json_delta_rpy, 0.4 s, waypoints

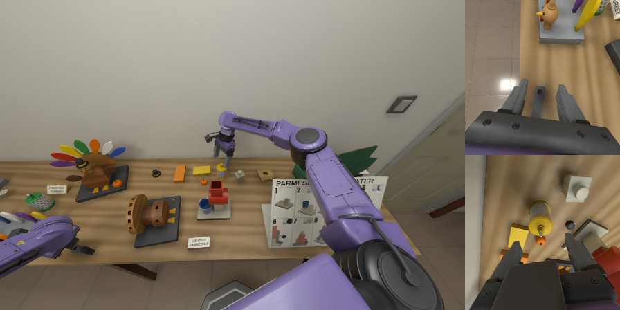R 635 -183 982, -7 25 -96, -96 -26 0, 80. L 516 469 921, 31 48 -82, 85 -53 0, 52. Base. Camera 124 -31 1547, 65 -27 -71, -38 -92 0

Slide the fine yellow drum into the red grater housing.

{"right": {"position": {"x": 0.2, "y": 1.6, "z": -63.8}, "rotation": {"roll": -0.2, "pitch": -0.3, "yaw": -0.2}}, "left": {"position": {"x": 1.4, "y": 1.0, "z": -51.8}, "rotation": {"roll": 0.6, "pitch": 0.3, "yaw": 0.0}}, "base": {"forward": 0.1, "left": 0.0, "turn_left": 0.0}}
